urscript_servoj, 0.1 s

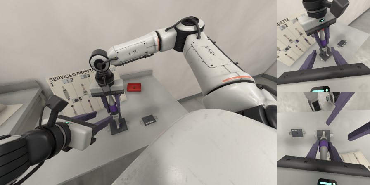R joints 113 39 -114 105 -74 77 93, 443 -172 169, 0 0 -100, 53 85 0, 41. L joints 104 26 -105 129 -132 45 -112, 399 -98 224, 40 -65 -64, -85 -52 -1, 66. Torso joints 324. Base. Head -43 41. Camera 132 -58 552, 55 -52 -66, -68 -73 0
servoj([1.9793, 0.6725, -1.9966, 1.8410, -1.2989, 1.3375, 1.6308]) # right
rq_move(174) # right
servoj([1.8191, 0.4517, -1.8304, 2.2512, -2.3123, 0.7862, -1.9607]) # left
rq_move(124) # left
set_torso([0.324])
set_base([0.000, 0.000, 0.0000])
set_head([-0.7518, 0.7156])

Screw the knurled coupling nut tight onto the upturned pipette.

servoj([2.0169, 0.6553, -2.0472, 1.8372, -1.2698, 1.3032, 2.0818]) # right
rq_move(194) # right
set_base([0.000, 0.000, -0.0001])
set_head([-0.7496, 0.7156])
